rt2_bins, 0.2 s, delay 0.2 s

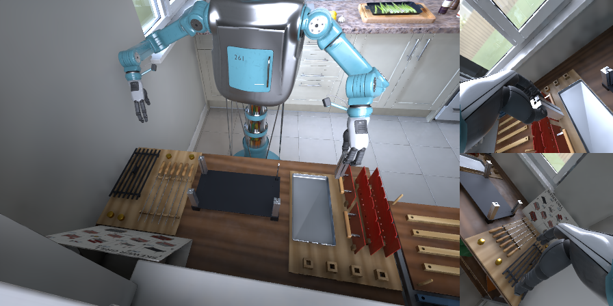R 386 -403 292, 0 0 -100, 90 43 0, 96, tips 15 -12 123, 21 106 124, 4 106 125. L 449 426 326, 0 1 -100, -94 -34 0, 19, tips 14 -28 124, 23 -62 125, 6 -63 125. Base. Camera 996 273 921, -59 -28 -76, -34 94 -8

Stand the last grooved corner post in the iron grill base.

0 128 128 128 128 128 128 0 128 128 128 128 128 128 128 128 128 120 91 121 129 129 121 244 128 128 128 128 128 128 128 128 128 128 128 128
